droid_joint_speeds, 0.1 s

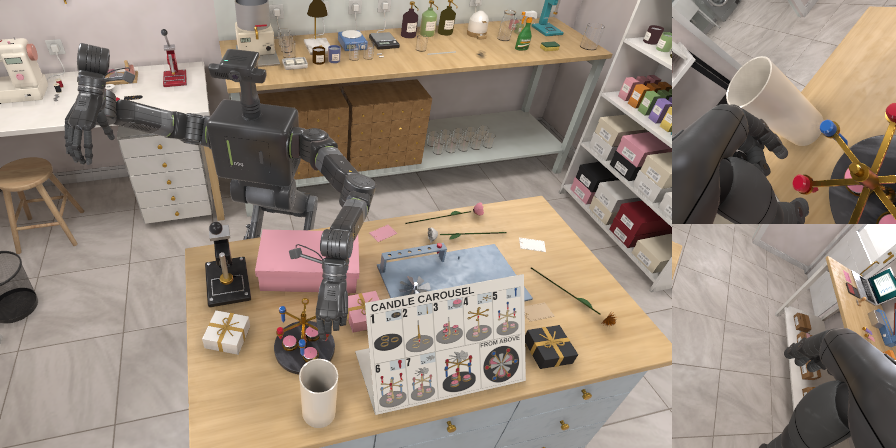R joints 132 38 -71 73 -95 109 -146, 481 -248 454, 0 0 -100, 100 0 0, 96, tips 15 -12 123, 21 106 124, 4 106 125, -13 107 122, -28 104 102. L joints 99 40 -77 45 74 -67 10, 694 415 152, 2 1 -100, -100 -9 -2, 27, tips 15 -17 124, 15 -76 125, 6 -43 73, -10 -40 64, -22 -40 57. Torso joints 270. Base. Camera 1431 575 1186, -73 -14 -67, -21 98 2

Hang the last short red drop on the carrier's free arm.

[0.00, 0.00, 0.00, 0.01, 0.00, 0.00, 0.00, 0.00, 0.000, 0.000, 0.000, 0.000, 0.000, 0.000, 0.000, 0.000, 0.000, 0.000, 0.000, 0.000, 0.000, 0.000, 0.000, 0.10, 0.27, -0.02, 0.70, -0.14, -0.26, 0.54, 0.72, 0.000, 0.000, 0.000, 0.000, 0.000, 0.000, 0.000, 0.000, 0.000, 0.000, 0.000, 0.000, -0.002, 0.001, 0.016, 0.000, 0.000, 0.000, 0.00]
